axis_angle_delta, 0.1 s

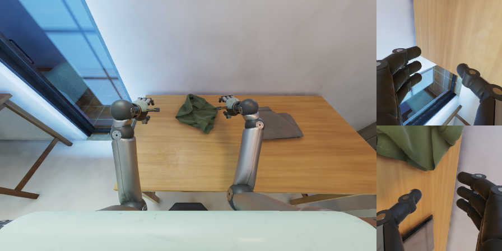R 679 -218 141, 73 14 -67, 65 13 74, 53, tips 0 -36 145, 23 34 146, 0 34 147, -23 34 147. L 598 213 191, 70 -5 -71, -71 4 -70, 52, tips 0 36 145, 23 -34 147, 0 -34 147, -23 -34 147. Base. Head 0 52. Camera 129 0 667, 61 0 -79, 0 -100 0

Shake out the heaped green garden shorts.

right position: -0.1 0.0 0.1; gripper: 5.3; thumb: 0.0 0.0 0.0; index: 0.0 0.0 0.0; middle: 0.0 0.0 0.0; ring: 0.0 0.1 0.0
left position: -0.1 -0.1 0.1; gripper: 5.3; thumb: 0.0 0.0 0.0; index: 0.0 0.0 0.0; middle: 0.0 0.0 0.0; ring: 0.0 0.0 0.0
base: 0.6 0.0 0.0
